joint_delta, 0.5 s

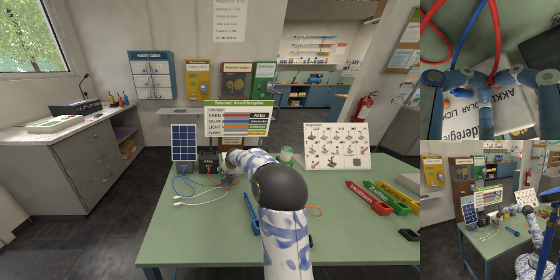R joints -6 24 -2 95 -6 23 -23, 685 41 803, 62 0 -79, 67 53 52, 7, tips 0 -11 131, 13 8 132, -8 -4 130. Torso joints 273. Base. Camera 30 150 1328, 90 -1 -44, -1 -100 0

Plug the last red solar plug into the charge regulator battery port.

R497488497517498492505493t500510494i484490488m512501491 B501500500
